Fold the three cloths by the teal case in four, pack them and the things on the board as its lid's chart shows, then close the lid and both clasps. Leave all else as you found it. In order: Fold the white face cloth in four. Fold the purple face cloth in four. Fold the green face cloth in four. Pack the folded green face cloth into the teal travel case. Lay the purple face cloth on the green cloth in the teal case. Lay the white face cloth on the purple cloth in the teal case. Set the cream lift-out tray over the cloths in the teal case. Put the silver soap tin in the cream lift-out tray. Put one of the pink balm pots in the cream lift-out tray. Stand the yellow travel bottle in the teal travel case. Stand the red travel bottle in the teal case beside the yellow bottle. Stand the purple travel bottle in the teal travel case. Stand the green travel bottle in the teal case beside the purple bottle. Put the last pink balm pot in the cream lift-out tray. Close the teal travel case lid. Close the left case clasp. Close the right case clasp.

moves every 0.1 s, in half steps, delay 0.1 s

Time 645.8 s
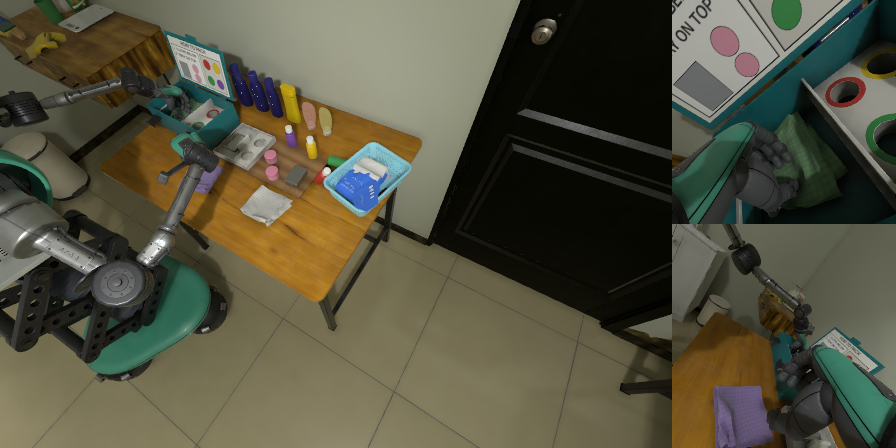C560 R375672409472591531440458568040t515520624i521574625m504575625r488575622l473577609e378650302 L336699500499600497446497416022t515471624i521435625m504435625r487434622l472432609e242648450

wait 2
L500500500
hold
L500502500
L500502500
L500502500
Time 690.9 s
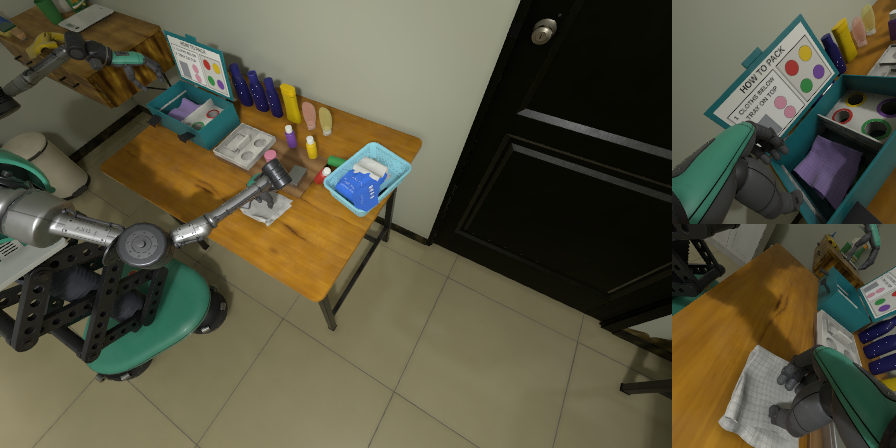C560 R430700386500600500422500563028t515526624i521568625m504568626r488569622l472570609e388645321 L322663499514599508418516445050t515486625i521421625m504421626r487420621l473418609e217643455

R500502500 L433484484505530489500
L431486484505528489500
L433492484505528489500
L437496484505528487500
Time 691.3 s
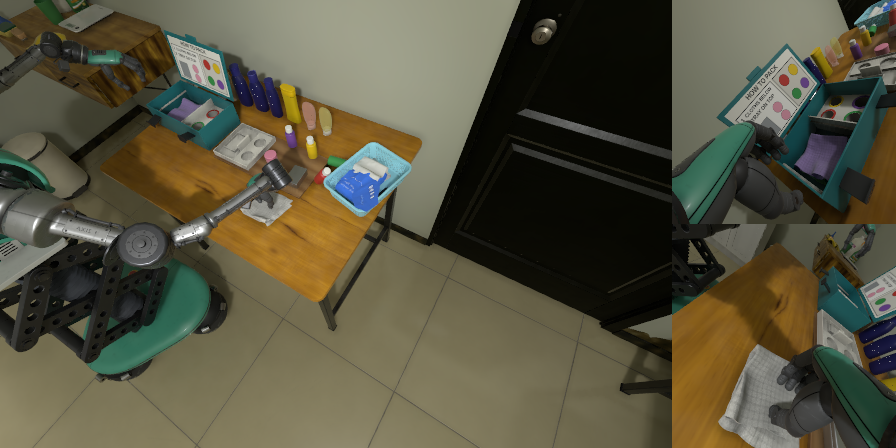C560 R430700386500600500422500563028t515526624i521568625m504568626r488569622l472570609e388645322 L308660495523597508410525465050t515486625i521421625m504421626r487420621l473418609e200642451

L440500483502528486500
L440506483499526482500
R500502500 L440510483499524478500
L440516483499522478500
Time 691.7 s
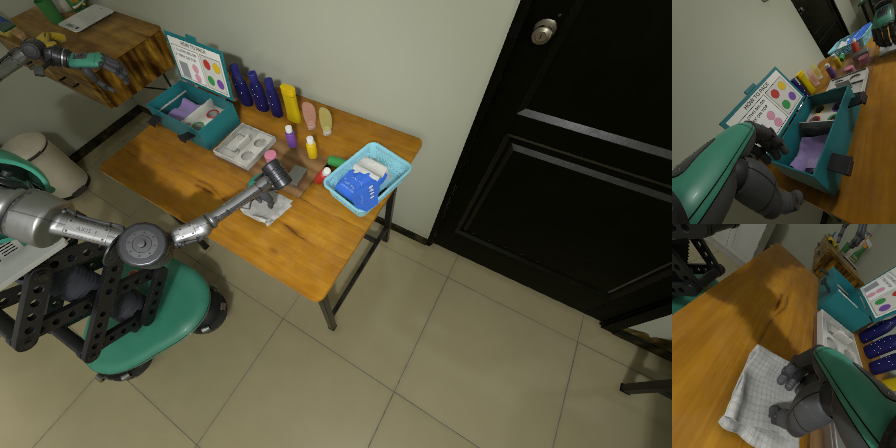C560 R430700386500600500422500563028t515526624i521568625m504568626r488569622l472570609e388645322 L296659492535594505408535483050t515486625i521421625m504421626r487420621l473418609e186640444

L440522483499522478500
L442526484499522478500
L442530484497524477500
R500500500 L444534483497524477500
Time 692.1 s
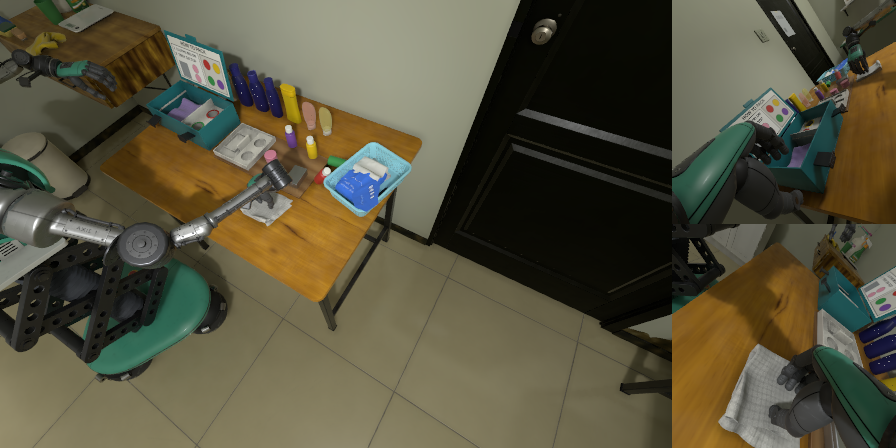C560 R430700386500600500422500563028t515526624i521568625m504568626r488569622l472570609e388645322 L282663487552585498415552499050t515486625i521421625m504421626r487420621l473418609e175642434

L449538483497524477500e492526473
R500502500 L453540482499522478500
L458540482499522478500
L465544481497524477500
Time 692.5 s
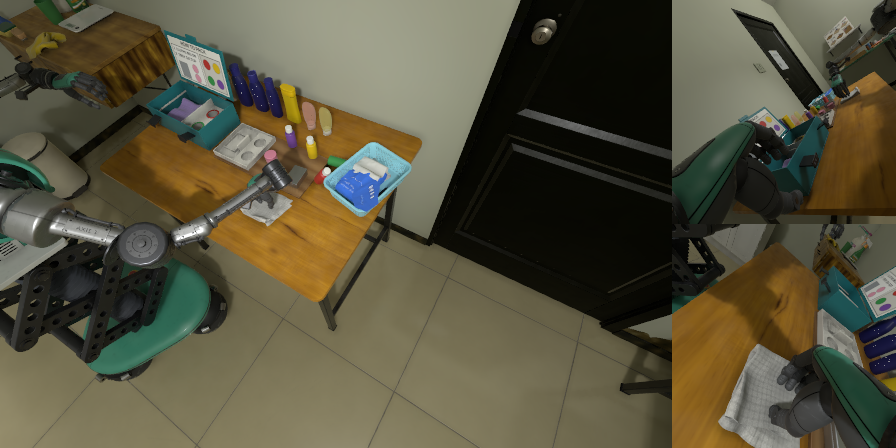C560 R430701386500600500422500563028t515526624i521568625m504568626r488569622l472570609e388645322 L272670484565575488426566512050t515486625i521421625m504421626r487420621l473418609e175648429

L471544481495522476500
R500500500 L477546482493516475500e534556486
L481550483491512475500e540560482
L483556484489510474500e546558485
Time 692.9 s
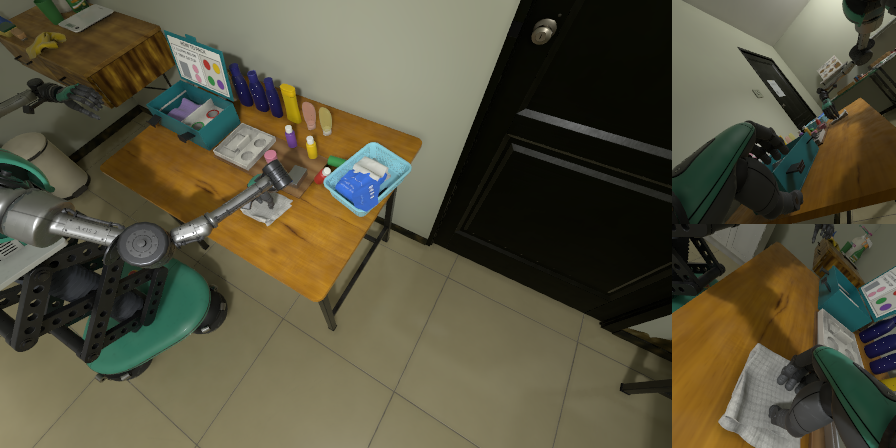C560 R430701386500600500422500563028t515526624i521568625m504568626r488569622l472570609e388645322 L267678480574564478439577518050t515486625i521421625m504421626r487420621l473418609e179655427

R500502500 L485560485488508471500e554558486
L487564486488508471500e560552491
L488568486488508471500e566540504
L490572487490508472500
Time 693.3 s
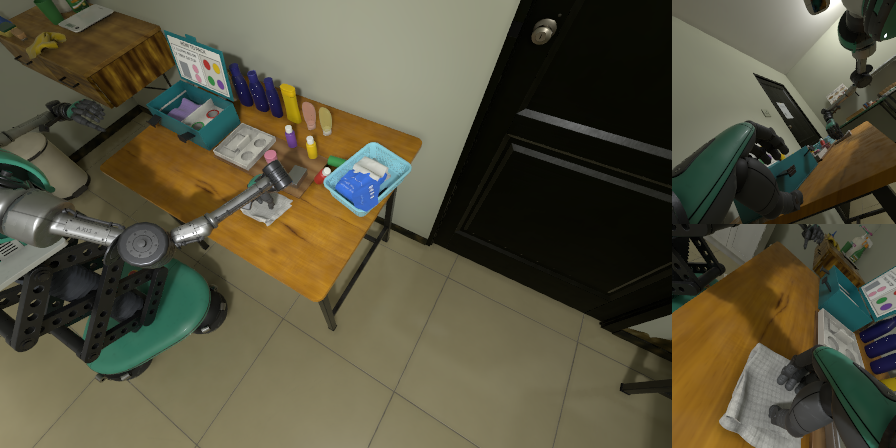C560 R430701386500600500422500563028t515526624i521568625m504568626r488569622l472570609e388645322 L264689477584545470457589515050t515486625i521421625m504421626r487420621l473418609e190667424

R500500500 L491568490491506475500
L496556494491504481500
L498536495494504489500
hold
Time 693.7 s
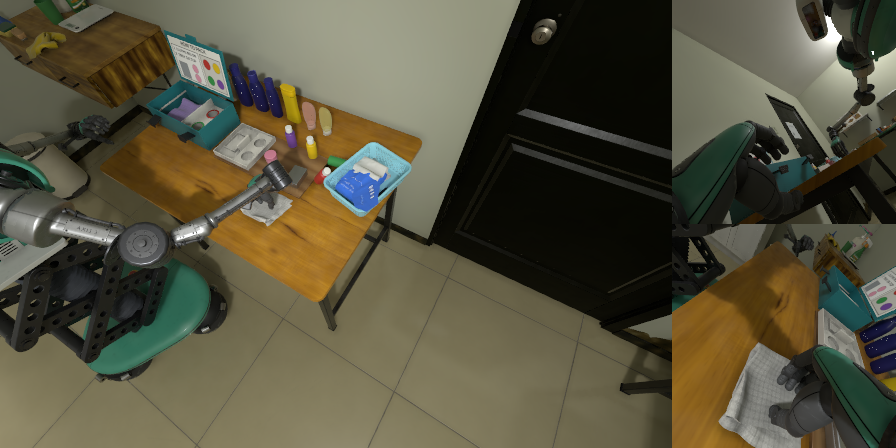C560 R430701386500600500422500563028t515526624i521568625m504568626r488569622l472570609e388645322 L263702475589527464475596510050t515486625i521421625m504421626r487420621l473418609e205672428

L500504500500502500500
L500500500
hold
R500502500
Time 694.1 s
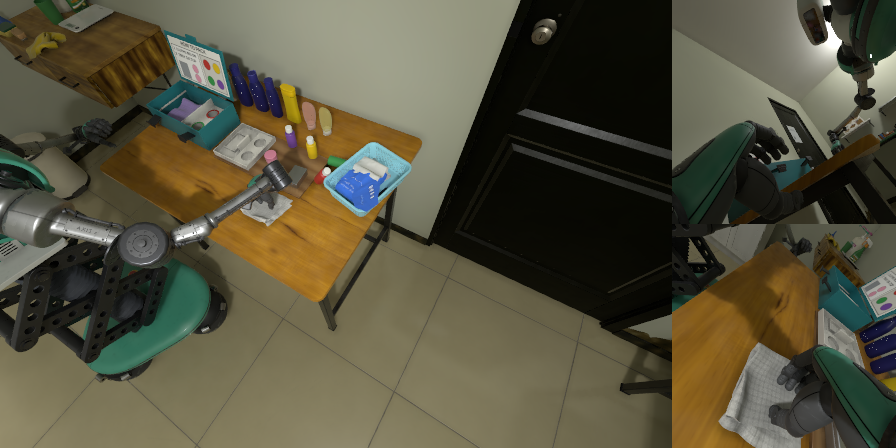C560 R430701386500600500422500563028t515526624i521568625m504568626r488569622l472570609e388645322 L263704474589524462478597509050t515486625i521421625m504421626r487420621l473418609e208671431

R501504498500498500500
R503504497
R503504499
R503504499
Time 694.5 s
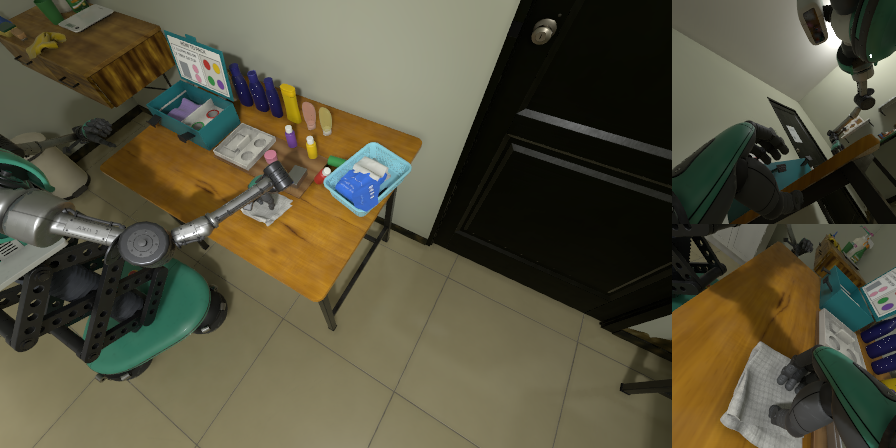C560 R430702386500600500422500562028t515526624i521568625m504568626r488569622l472570609e388645323 L263704474589525462477597510050t515486625i521421625m504421626r487420621l473418609e208671430

R503506499
R503504499498500499500
R501504498
hold
